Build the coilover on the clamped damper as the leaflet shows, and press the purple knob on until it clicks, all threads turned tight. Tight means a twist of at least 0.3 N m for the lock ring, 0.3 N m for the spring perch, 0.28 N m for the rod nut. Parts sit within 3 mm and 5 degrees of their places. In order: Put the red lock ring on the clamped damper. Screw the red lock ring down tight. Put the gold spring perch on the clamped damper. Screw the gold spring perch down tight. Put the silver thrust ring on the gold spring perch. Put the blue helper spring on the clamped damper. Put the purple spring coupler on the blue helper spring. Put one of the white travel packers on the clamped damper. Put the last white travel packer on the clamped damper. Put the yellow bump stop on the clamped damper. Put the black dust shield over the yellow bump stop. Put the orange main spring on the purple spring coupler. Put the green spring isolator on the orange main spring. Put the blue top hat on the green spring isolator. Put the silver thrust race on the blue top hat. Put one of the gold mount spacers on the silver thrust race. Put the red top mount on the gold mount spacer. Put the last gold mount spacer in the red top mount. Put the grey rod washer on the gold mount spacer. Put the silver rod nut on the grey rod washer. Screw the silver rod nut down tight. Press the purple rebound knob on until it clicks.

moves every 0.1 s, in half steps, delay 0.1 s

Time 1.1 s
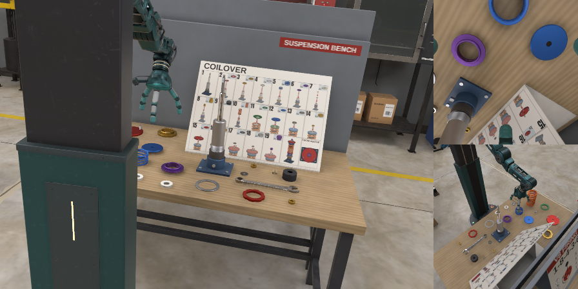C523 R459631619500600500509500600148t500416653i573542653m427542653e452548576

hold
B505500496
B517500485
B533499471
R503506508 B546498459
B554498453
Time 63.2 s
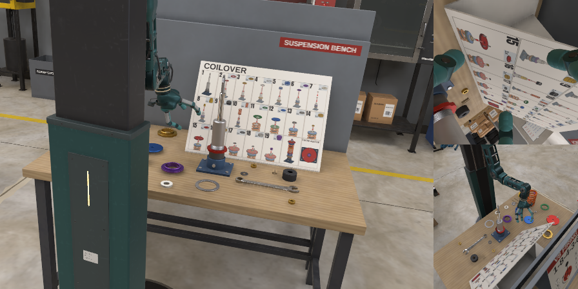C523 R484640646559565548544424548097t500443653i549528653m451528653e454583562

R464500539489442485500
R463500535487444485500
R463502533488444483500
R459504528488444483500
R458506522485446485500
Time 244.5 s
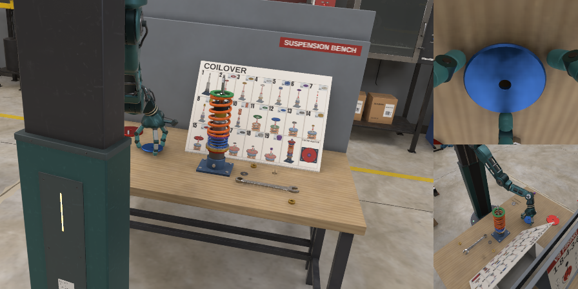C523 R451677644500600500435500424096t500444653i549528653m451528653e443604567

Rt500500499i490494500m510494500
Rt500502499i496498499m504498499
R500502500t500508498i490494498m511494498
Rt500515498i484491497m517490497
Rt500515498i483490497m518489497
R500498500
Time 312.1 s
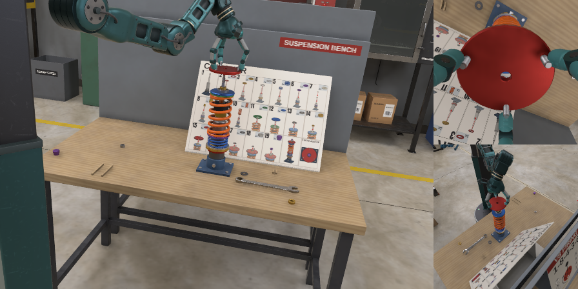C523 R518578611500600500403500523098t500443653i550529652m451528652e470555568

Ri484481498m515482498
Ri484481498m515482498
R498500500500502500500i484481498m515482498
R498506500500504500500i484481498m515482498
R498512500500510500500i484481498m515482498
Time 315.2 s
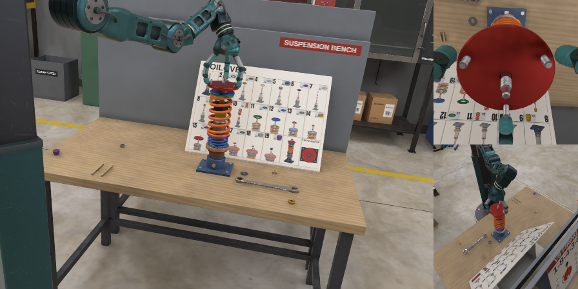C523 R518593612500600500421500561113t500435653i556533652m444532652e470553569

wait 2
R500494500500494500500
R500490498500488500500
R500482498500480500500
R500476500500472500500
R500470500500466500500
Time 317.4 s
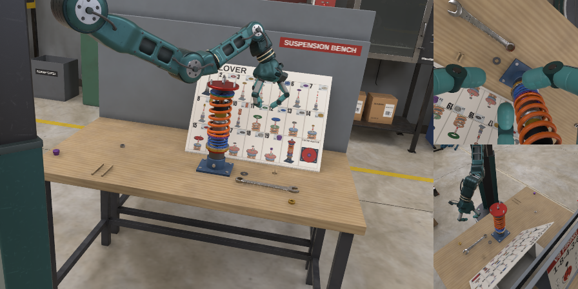C523 R552608577497600495401498510040t500471637i524514637m476514637e486571544

R513588421500496500500t500497503i494497497m506497497
R507588418502496500500t500497499i500500501m501500500
R502586416t500503498i501500501
R496586415502498500500
R490584415502498498500i501501500
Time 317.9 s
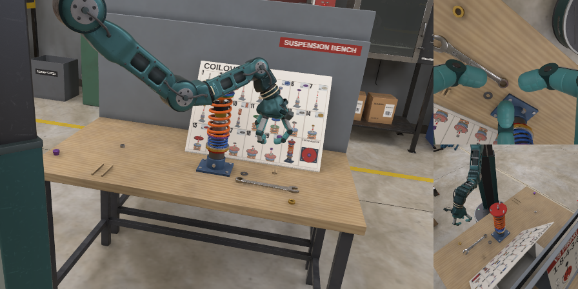C523 R555631556497600496400497506035t500471637i521512636m480512636e483588529

R482582414502498498500
R476580413502498498500
R470576415502500498500
R465572420502500496500
R464564428502500496500
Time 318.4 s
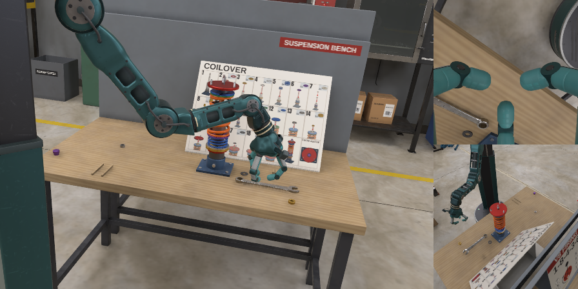C523 R550653533498600498400498505034t500474637i522513636m479512636e472602514

R471548445502502498500
R479530464
R490516481
hold
hold
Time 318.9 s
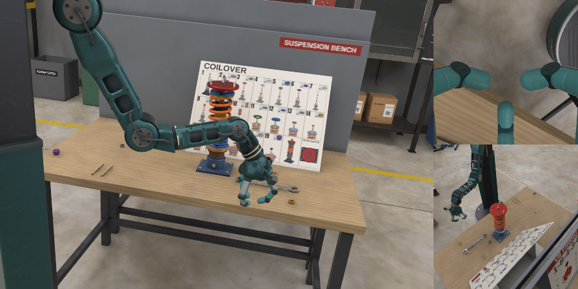C523 R544664520500600500400500506034t500474637i522513636m479512636e462609507

hold
B501500500
B507500500
B519500499
B533500495
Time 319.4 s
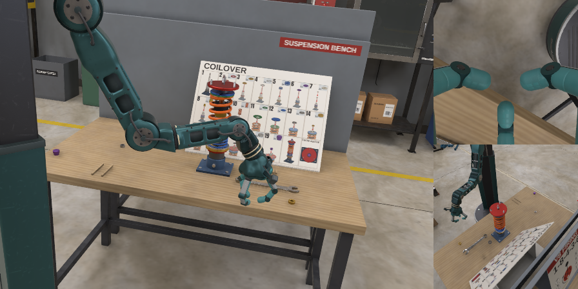C523 R544664523500600500400500504034t500474637i522513636m479512636e463609508

R503504506500500500500 B546499489
B555498488
R504504502 B560498489
B562498491
B560497492
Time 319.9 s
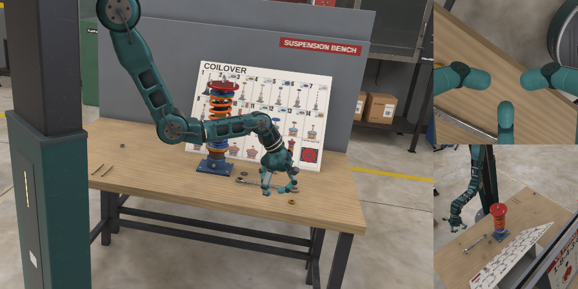C523 R565664541500600500400500504034t500474637i522513636m479512636e480609525

B553497493
B544497497
B533498500
B519498501
hold
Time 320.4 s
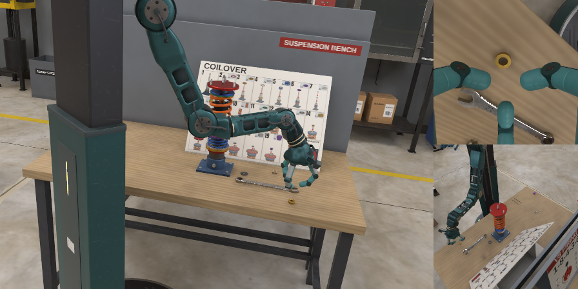C523 R583665556500600500400500506034t500474637i522513636m479512636e500609541

hold
hold
hold
hold
R502516502 B500500500
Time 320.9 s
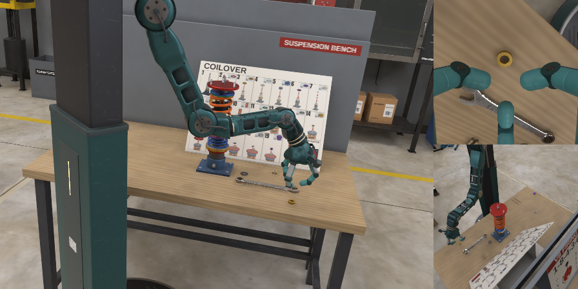C523 R583664555500600500400500506034t500474637i522513636m479512636e501609542

R500528498
R498544496
R500554498
R500556500
R502550500
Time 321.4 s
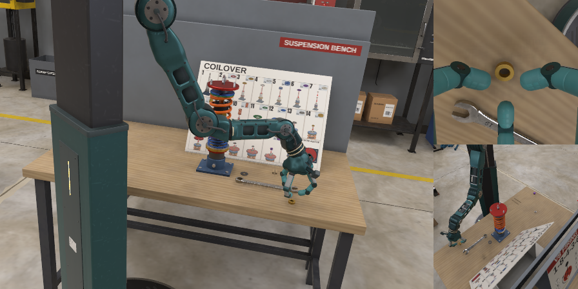C523 R583673555500600500400500506034t500474637i522513636m479512636e502609542

R500536500
R500520500
R500508500
hold
hold
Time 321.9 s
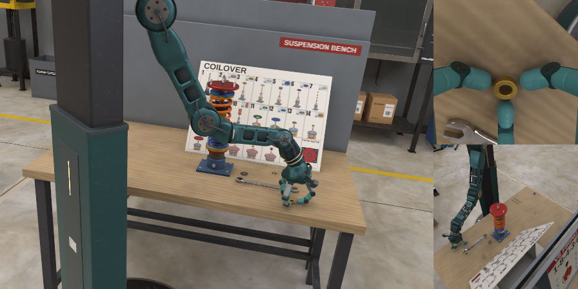C523 R583681555500600500400500506034t500474637i522513636m479512636e503608543

R500502498t500503500i498499500m502499500
R498504498t500505500i496498500m504498500
hold
Rt500504500i496498500m504498500
Rt500503500i496498500m504498500
R500502500t500503500i496498500m504498500
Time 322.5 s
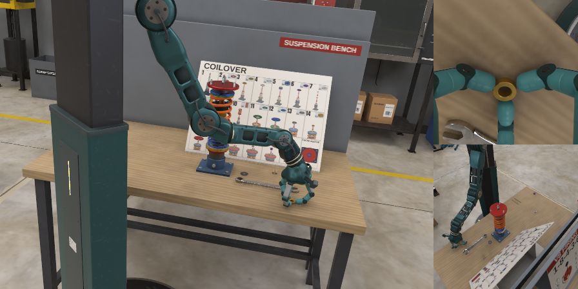C523 R583682555500600500400500506025t500479636i518510636m482510636e503608542

Rt500503500i496498500m504498500
Rt500500499i498499499m502499499
Rt500502498i495497497m505497497
Rt500505496i492496494m508496494
R500500500
R500494500
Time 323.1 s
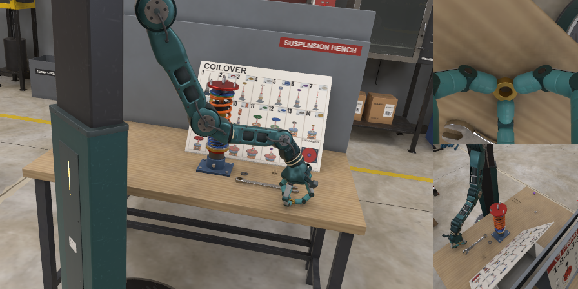C523 R583682555500600500400500506019t500481636i515509636m485509636e503608542

R500484502500498500500
R501464506
R505446514498498500500
R507430531496494500500
R508420549496492500500
